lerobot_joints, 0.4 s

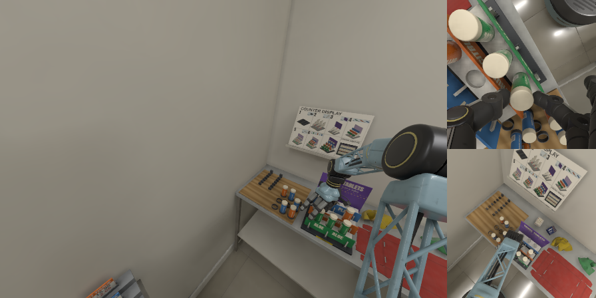R joints 30 34 13 97 -8 52 -126, 699 -239 165, -2 1 -100, -38 92 2, 29, tips 0 -27 176, 30 99 175, 0 25 178, -30 108 170. Torso joints 493. Base. Camera 30 217 854, 88 14 -46, 16 -99 0
{"j1.pos": 29.9, "j2.pos": 33.7, "j3.pos": 12.7, "j4.pos": 97.1, "j5.pos": -8.5, "j6.pos": 51.5, "j7.pos": -126.4, "grip.pos": 19, "thumb_x.pos": 0.0, "thumb_y.pos": -27.0, "thumb_z.pos": 175.8, "index_x.pos": 30.3, "index_y.pos": 98.5, "index_z.pos": 175.2, "middle_x.pos": 0.0, "middle_y.pos": 25.2, "middle_z.pos": 177.9, "ring_x.pos": -30.3, "ring_y.pos": 107.9, "ring_z.pos": 170.4, "t1.pos": 493.1, "forward.pos": 0.0, "left.pos": 0.0, "turn_left.pos": 0.0}

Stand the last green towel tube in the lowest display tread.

{"j1.pos": 29.9, "j2.pos": 34.0, "j3.pos": 12.6, "j4.pos": 97.4, "j5.pos": -8.5, "j6.pos": 51.0, "j7.pos": -126.3, "grip.pos": 10, "thumb_x.pos": 0.0, "thumb_y.pos": -28.0, "thumb_z.pos": 175.8, "index_x.pos": 30.3, "index_y.pos": 98.4, "index_z.pos": 175.3, "middle_x.pos": 0.0, "middle_y.pos": 24.2, "middle_z.pos": 177.9, "ring_x.pos": -30.3, "ring_y.pos": 109.0, "ring_z.pos": 169.9, "t1.pos": 493.1, "forward.pos": 0.0, "left.pos": 0.0, "turn_left.pos": 0.0}
